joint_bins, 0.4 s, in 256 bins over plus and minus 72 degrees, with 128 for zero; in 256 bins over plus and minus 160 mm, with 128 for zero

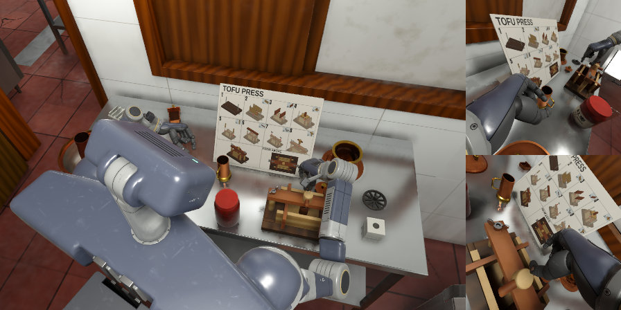R joints 27 46 -45 71 54 -75 -38, 583 -116 166, -1 0 -100, 59 81 0, 21, tips 29 28 122, 15 86 126, 6 43 74, -10 41 65, -21 39 60. L joints 77 52 -71 69 106 -79 -19, 470 315 200, -23 -73 -64, -96 30 0, 5, tips 15 -32 125, 16 -61 125, 6 -44 74, -10 -40 66, -22 -39 60. Torso joints 770. Base. Camera -107 -258 1179, 51 34 -79, 53 -85 -2

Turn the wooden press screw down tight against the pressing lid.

119 129 127 132 123 129 141 0 136 167 120 132 95 119 128 128 126 128 128 126 129 128 125 128 128 129 125 129 127 126 14 128 128 128 128 128 128 128 128 128 128 128 128 128 128 128 128 128 127 128
